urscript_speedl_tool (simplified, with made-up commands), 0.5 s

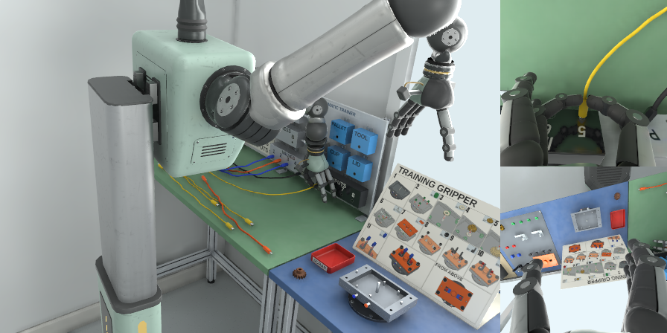R 407 370 975, 0 100 0, -49 0 87, 126, tips 0 -75 145, 23 74 147, 0 74 147, -23 74 147. L 282 785 1526, 9 99 8, -60 0 80, 4, tips 0 13 129, 23 -77 146, 0 -8 131, -23 -77 145. Base. Camera 1707, 3 42 91, 100 -6 0

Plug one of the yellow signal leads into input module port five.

right: speedl(in_tool([0.000, 0.000, 0.000, 0.00, 0.00, 0.00]), a=5)
right: rq_move(0)
right: set_thumb([0.000, 0.000, 0.000])
right: set_index([0.000, 0.000, 0.000])
right: set_middle([0.000, 0.000, 0.000])
right: set_ring([0.000, 0.000, 0.000])
left: speedl(in_tool([-0.004, 0.000, 0.000, 0.00, -0.01, 0.01]), a=5)
left: rq_move(255)
left: set_thumb([0.000, -0.016, -0.012])
left: set_index([0.000, 0.000, 0.000])
left: set_middle([0.000, 0.022, -0.021])
left: set_ring([0.000, 0.000, 0.000])
set_base([0.000, 0.000, 0.000])
